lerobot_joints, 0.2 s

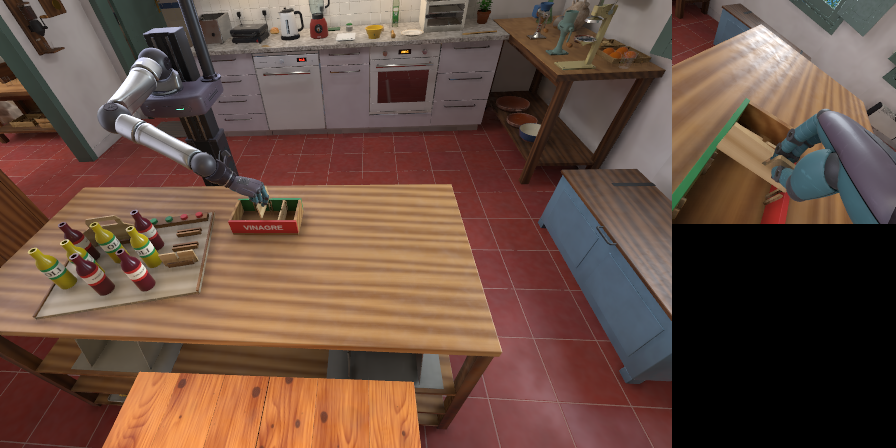R joints -1 100 74 67 -61 33 -40, 490 456 124, -8 14 -99, 1 99 14, 0, tips 15 40 123, 23 53 125, 6 52 125, -10 43 56, -22 42 51. Torso joints 893. Base. Camera 1362 845 860, -71 -10 -69, -7 100 -7
{"j1.pos": -0.5, "j2.pos": 100.1, "j3.pos": 73.6, "j4.pos": 67.4, "j5.pos": -60.7, "j6.pos": 33.0, "j7.pos": -39.6, "grip.pos": 0, "thumb_x.pos": 15.2, "thumb_y.pos": 39.6, "thumb_z.pos": 123.3, "index_x.pos": 22.9, "index_y.pos": 52.9, "index_z.pos": 125.0, "middle_x.pos": 6.2, "middle_y.pos": 52.1, "middle_z.pos": 125.0, "ring_x.pos": -9.9, "ring_y.pos": 42.8, "ring_z.pos": 55.5, "little_x.pos": -22.0, "little_y.pos": 42.2, "little_z.pos": 50.7, "t1.pos": 892.8, "forward.pos": 0.0, "left.pos": 0.0, "turn_left.pos": 0.0}

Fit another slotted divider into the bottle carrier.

{"j1.pos": -2.1, "j2.pos": 100.8, "j3.pos": 74.9, "j4.pos": 64.4, "j5.pos": -59.5, "j6.pos": 37.0, "j7.pos": -43.5, "grip.pos": 0, "thumb_x.pos": 23.5, "thumb_y.pos": 86.0, "thumb_z.pos": 90.9, "index_x.pos": 17.8, "index_y.pos": 28.9, "index_z.pos": 111.0, "middle_x.pos": 3.6, "middle_y.pos": 26.2, "middle_z.pos": 106.1, "ring_x.pos": -10.0, "ring_y.pos": 43.0, "ring_z.pos": 55.2, "little_x.pos": -21.7, "little_y.pos": 42.2, "little_z.pos": 50.8, "t1.pos": 892.8, "forward.pos": -0.2, "left.pos": 0.1, "turn_left.pos": 0.0}
